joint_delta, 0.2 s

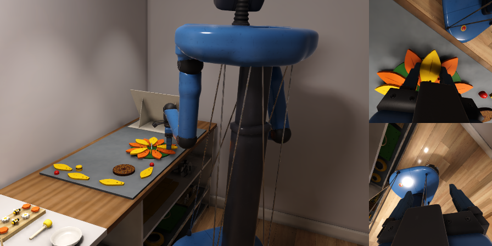R joints 0 -32 128 0 -96 0, 240 -215 768, 0 0 -100, 0 -100 0, 94. L joints -6 -5 112 0 -108 -108, 400 183 795, 0 0 -100, -91 41 0, 51. Torso joints 657. Base. Camera -1228 828 1527, 86 -39 -32, -40 -91 4

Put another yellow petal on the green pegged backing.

L500499498500503500490 B500500500
